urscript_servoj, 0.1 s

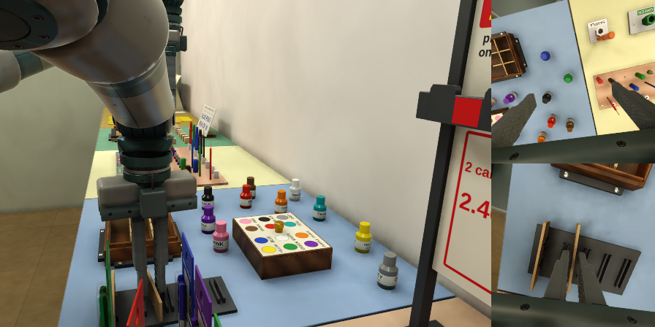R joints 111 39 -119 129 -87 68 -17, 469 -180 33, 0 0 -100, 98 20 0, 14. L joints 116 53 -91 110 -68 103 -121, 523 296 260, 0 0 -100, 0 100 0, 128. Torso joints 613. Base. Camera 476 -702 353, 24 94 -25, 97 -24 3
servoj([1.9318, 0.6882, -2.0766, 2.2448, -1.5183, 1.1893, -0.2949]) # right
rq_move(227) # right
servoj([2.0248, 0.9199, -1.5866, 1.9158, -1.1903, 1.7959, -2.1041]) # left
rq_move(0) # left
set_torso([0.613])
set_base([0.000, 0.000, 0.0000])

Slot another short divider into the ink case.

servoj([1.9304, 0.6873, -2.0768, 2.2441, -1.5187, 1.1892, -0.2947]) # right
rq_move(255) # right
set_base([0.000, 0.000, 0.0001])
